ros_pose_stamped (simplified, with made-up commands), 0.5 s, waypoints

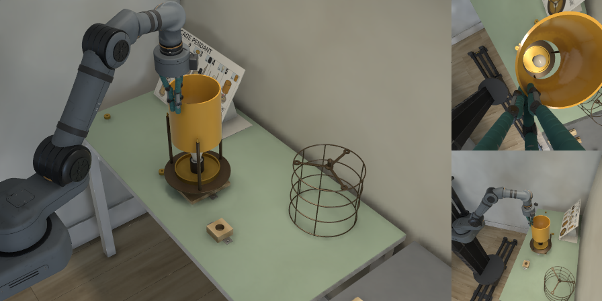R 623 197 357, 3 3 -100, 95 30 4, 7. Base. Camera -100 -1017 1333, 46 62 -63, 80 -60 -1
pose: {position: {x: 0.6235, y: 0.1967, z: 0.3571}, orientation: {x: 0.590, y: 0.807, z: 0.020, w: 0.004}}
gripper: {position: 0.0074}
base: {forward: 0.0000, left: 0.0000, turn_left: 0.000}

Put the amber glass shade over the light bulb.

pose: {position: {x: 0.6240, y: 0.1967, z: 0.2607}, orientation: {x: 0.590, y: 0.807, z: 0.027, w: 0.010}}
gripper: {position: 0.0000}
